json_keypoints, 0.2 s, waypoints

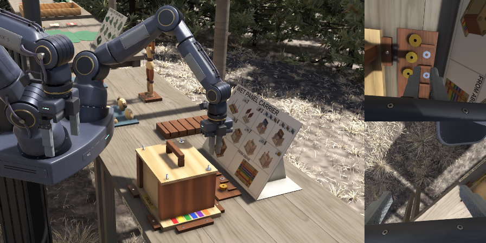R 269 -371 1141, 0 0 -100, 0 100 0, 110. L 546 181 882, 0 0 -100, 75 66 0, 15. Base. Camera 800 -1221 1629, -24 88 -41, 96 27 2
{"right": {"points": [269.5, -371.4, 1261.2, 269.3, -436.4, 1141.2, 269.3, -306.4, 1141.2]}, "left": {"points": [546.8, 180.5, 1001.9, 559.4, 192.0, 881.9, 533.4, 169.1, 882.0]}, "base": [0.0, 0.0, 0.000]}

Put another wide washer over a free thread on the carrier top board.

{"right": {"points": [269.4, -371.5, 1261.2, 269.1, -436.6, 1141.2, 269.1, -306.6, 1141.1]}, "left": {"points": [545.7, 185.9, 968.1, 558.7, 198.0, 848.2, 533.5, 174.2, 848.0]}, "base": [0.0, 0.1, 0.000]}
